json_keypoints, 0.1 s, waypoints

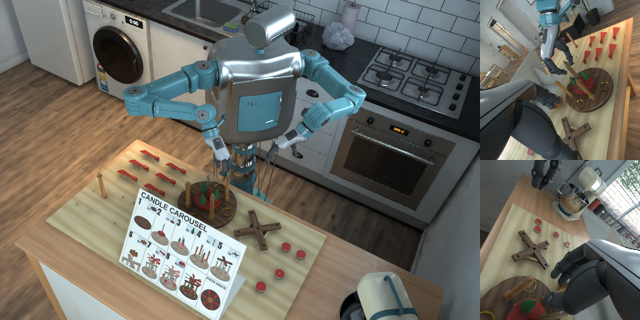R 420 -266 1120, 0 0 -100, 97 23 0, 23, tips 15 28 125, 24 66 126, 6 66 125. L 478 -48 1181, 0 0 -100, -5 100 0, 96, tips 15 12 123, 21 -106 124, 4 -106 125. Base. Camera 1460 -623 2264, -66 27 -70, 31 95 8
{"right": {"points": [419.3, -265.4, 1240.3, 399.0, -270.4, 1120.2, 440.7, -260.7, 1120.4], "thumb": [14.9, 27.9, 124.6], "index": [24.2, 65.8, 125.7], "middle": [6.2, 65.7, 125.1]}, "left": {"points": [478.7, -47.6, 1301.1, 475.1, 10.3, 1181.1, 481.3, -105.6, 1181.1], "thumb": [15.2, 12.0, 123.1], "index": [21.2, -105.7, 124.2], "middle": [4.1, -106.2, 125.3]}, "base": [0.0, 0.0, 0.000]}

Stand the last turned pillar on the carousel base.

{"right": {"points": [400.8, -338.2, 1271.2, 379.6, -338.8, 1151.2, 423.1, -338.0, 1151.3], "thumb": [15.0, 27.9, 124.6], "middle": [6.1, 65.3, 125.0]}, "left": {"points": [477.9, -48.2, 1300.2, 474.6, 10.1, 1180.4, 481.5, -105.7, 1180.1]}, "base": [-0.3, 0.1, -0.001]}
